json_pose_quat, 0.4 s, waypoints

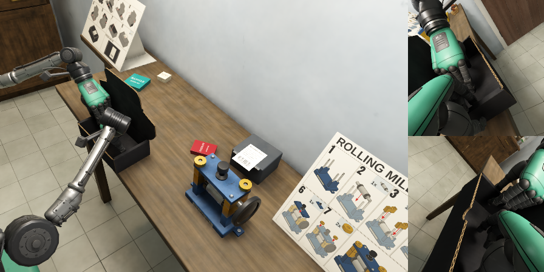R 627 -38 836, 21 -1 -98, 5 100 0, 51, tips 12 2 124, 13 93 126, 6 44 73, -10 41 65, -21 39 59. L 616 80 865, 2 -2 -100, -10 99 -2, 5, tips 15 -32 124, 15 -61 125, 6 -42 75, -10 -40 66, -22 -39 59. Base. Camera 377 -727 1559, 49 53 -69, 78 -62 7
{"right": {"position": [0.627, -0.038, 0.836], "rotation": [0.103, 0.025, 0.994, -0.001], "gripper": 0.051, "thumb": [0.012, 0.002, 0.124], "index": [0.013, 0.093, 0.126], "middle": [0.006, 0.044, 0.073], "ring": [-0.010, 0.041, 0.065], "little": [-0.021, 0.039, 0.059]}, "left": {"position": [0.616, 0.080, 0.865], "rotation": [0.012, -0.049, 0.999, -0.012], "gripper": 0.005, "thumb": [0.015, -0.032, 0.124], "index": [0.015, -0.061, 0.125], "middle": [0.006, -0.042, 0.075], "ring": [-0.010, -0.040, 0.066], "little": [-0.022, -0.039, 0.059]}, "base": [0.000, 0.000, 0.000]}

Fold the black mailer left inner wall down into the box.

{"right": {"position": [0.629, -0.042, 0.817], "rotation": [0.092, 0.025, 0.995, -0.006], "gripper": 0.054, "thumb": [0.015, 0.000, 0.125], "index": [0.015, 0.094, 0.126], "ring": [-0.010, 0.041, 0.064], "little": [-0.021, 0.039, 0.058]}, "left": {"position": [0.621, 0.080, 0.862], "gripper": 0.007, "thumb": [0.014, -0.031, 0.125], "index": [0.016, -0.062, 0.126], "middle": [0.006, -0.046, 0.083], "little": [-0.021, -0.039, 0.059]}}
